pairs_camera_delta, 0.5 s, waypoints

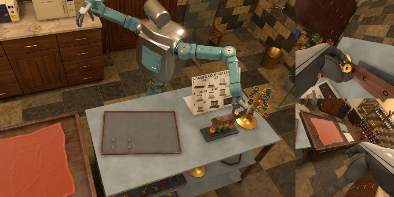R -427 -531 1721, -7 66 75, -64 54 -54, 96, tips 15 -12 123, 21 106 124, 4 106 125. L 608 98 1684, -21 64 74, -97 -21 -9, 30, tips 15 -24 125, 24 -69 125, 6 -69 126. Base. Camera 2281, 7 -66 -75

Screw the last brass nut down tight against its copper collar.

R: position x=+0 y=+0 z=+0 | L: position x=-1 y=+0 z=+1 rotation rx=+4.1 ry=-39.3 rz=-43.7 grip=+1 thumb thumb_x=+0 thumb_y=+0 thumb_z=+0 index index_x=+0 index_y=+0 index_z=+0 middle middle_x=+0 middle_y=+1 middle_z=+0
